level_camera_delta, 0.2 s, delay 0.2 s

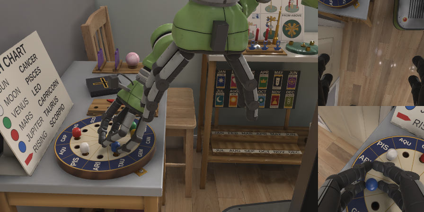R -107 414 595, -53 78 -35, -55 0 83, 0, tips 18 -4 146, 18 9 146, -18 18 146, -18 -16 147. L 56 220 408, -6 100 6, 99 6 12, 126, tips 18 74 147, 18 -74 147, -18 -74 147, -18 74 147. Camera 474, 0 47 88, 100 0 0

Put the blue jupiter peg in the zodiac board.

R501505500500500500521t500484500i500513500m500504500r500495500 L500500500
